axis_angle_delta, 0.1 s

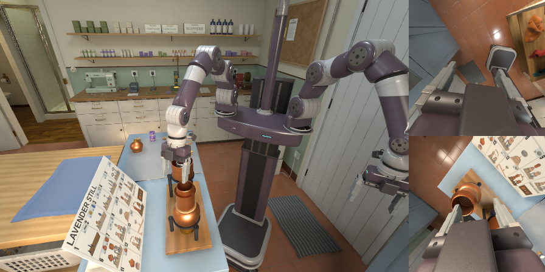R 568 -153 1132, 21 3 -98, 9 -100 -1, 75. L 331 458 1115, 0 0 -100, 0 -100 0, 94. Base. Camera 966 200 1585, -76 -44 -48, -50 86 1

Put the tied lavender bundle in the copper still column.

right position: -0.8 -5.5 -1.0; rotation: 0.07 -0.06 -1.00 4.5
left position: 0.1 -0.1 0.0; rotation: 0.97 -0.25 0.00 0.1
base: 0.0 0.0 0.0
